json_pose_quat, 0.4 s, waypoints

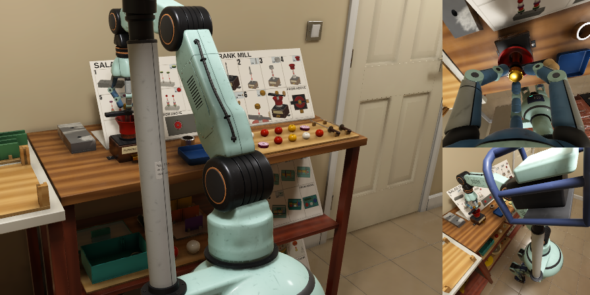R 548 37 171, 0 0 -100, -71 -70 0, 31, tips 0 -24 147, 20 12 146, -20 12 146. Base. Camera -824 517 600, 80 -48 -37, -50 -86 4
{"arm": {"position": [0.548, 0.037, 0.171], "rotation": [0.001, 0.922, -0.386, 0.002], "gripper": 0.031, "thumb": [0.000, -0.024, 0.147], "index": [0.020, 0.012, 0.146], "middle": [-0.020, 0.012, 0.146]}, "base": [0.000, 0.000, 0.000]}

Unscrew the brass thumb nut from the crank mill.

{"arm": {"position": [0.548, 0.037, 0.172], "rotation": [0.002, 0.804, -0.594, 0.001], "gripper": 0.020, "thumb": [0.000, -0.016, 0.147], "index": [0.016, 0.009, 0.146], "middle": [-0.016, 0.010, 0.146]}, "base": [0.001, 0.000, 0.000]}
